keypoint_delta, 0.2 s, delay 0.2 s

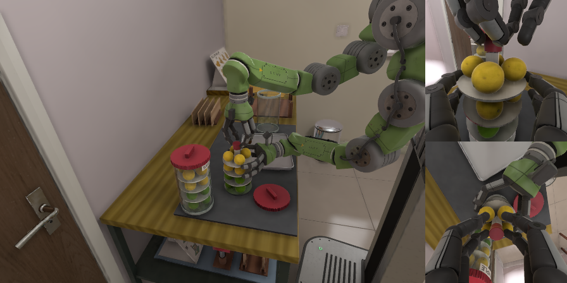R 61 422 734, -1 100 1, 80 1 -59, 19, tips 18 -18 147, 18 17 146, -18 20 147, -18 -20 147. L 50 505 725, -95 3 -31, -31 0 95, 100, tips 18 52 147, 18 -64 145, -18 -71 147, -18 71 147. Base. Camera 632, -4 50 87, 100 8 0

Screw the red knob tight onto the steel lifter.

R504501492518500517487499482i500500500m500488496r500511496 L500500500505500485495501514t500483499i500522503m500500500r500499500
